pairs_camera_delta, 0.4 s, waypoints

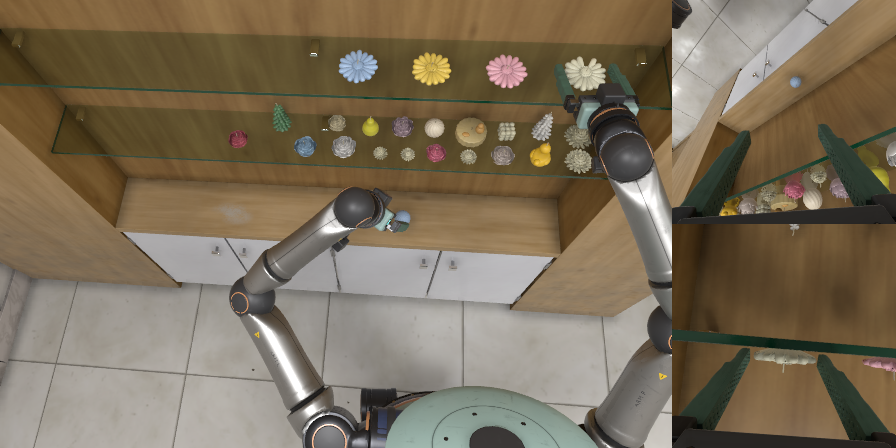R 429 -261 977, 5 -73 69, -100 -1 6, 80. L 104 -22 1174, 32 3 95, -76 -58 28, 80. Camera 1480, -6 -38 -92

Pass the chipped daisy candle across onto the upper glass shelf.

R: position x=-1 y=+21 z=-27
